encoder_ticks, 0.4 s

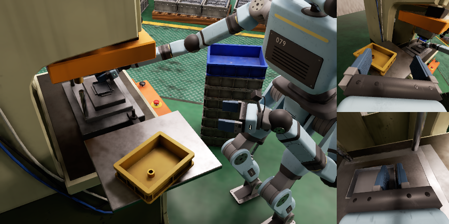R joints 37 40 -18 36 -63 19 -80, 774 -727 917, 95 -6 -32, -6 -100 2, 22. L joints 26 18 -10 119 -126 55 -17, 620 179 1255, 71 -70 -7, -70 -71 -6, 94. Torso joints 411. Camera 1164 781 1940, -37 -67 -65, -87 49 0
2474,2505,1849,2460,1334,2268,1138,22,2348,2255,1935,3402,614,2675,1850,94,411

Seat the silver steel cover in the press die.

2390,2489,1983,2542,1407,2279,1015,22,2347,2254,1935,3405,612,2675,1851,94,411
